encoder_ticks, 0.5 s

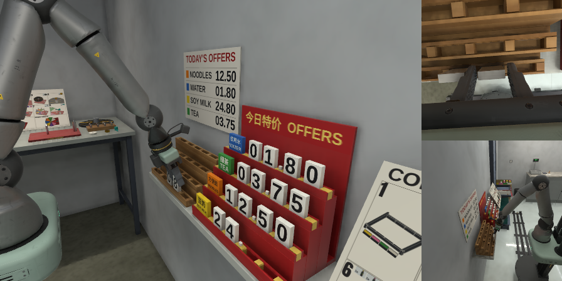R joints -19 16 -19 132 21 13 -19, 481 13 57, 34 0 -94, 1 -100 0, 44. Torso joints 504. Base. Camera 184 -683 408, 50 82 -28, 85 -52 0
1835,2235,1837,3547,2289,2201,1834,44,504,0,0,2048

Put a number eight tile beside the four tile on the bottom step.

1833,2234,1835,3547,2287,2203,1836,26,504,0,0,2048
